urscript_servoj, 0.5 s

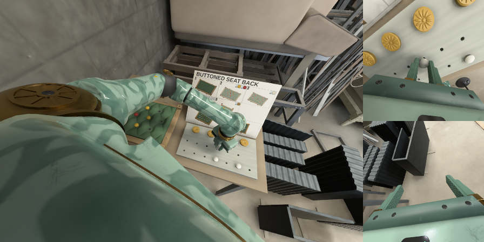R joints -31 18 4 47 21 31 21, 77 -501 655, 64 -37 -68, -65 -74 -21, 110. L joints 68 24 -99 93 91 -87 83, 403 84 902, 0 0 -100, -30 -95 0, 23. Torso joints 451. Base. Head 43 54. Camera 86 49 1478, 43 40 -81, 68 -73 0
servoj([-0.5383, 0.3186, 0.0752, 0.8211, 0.3609, 0.5467, 0.3631]) # right
rq_move(0) # right
servoj([1.1923, 0.4121, -1.7317, 1.6281, 1.5841, -1.5218, 1.4495]) # left
rq_move(201) # left
set_torso([0.451])
set_base([0.000, 0.000, 0.0000])
set_head([0.7467, 0.9493])

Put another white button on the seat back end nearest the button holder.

servoj([-0.5379, 0.3189, 0.0747, 0.8203, 0.3609, 0.5469, 0.3636]) # right
servoj([1.2786, 0.6992, -1.7124, 1.8749, 1.6658, -1.5703, 1.3977]) # left
rq_move(254) # left
set_base([0.000, 0.000, 0.0002])
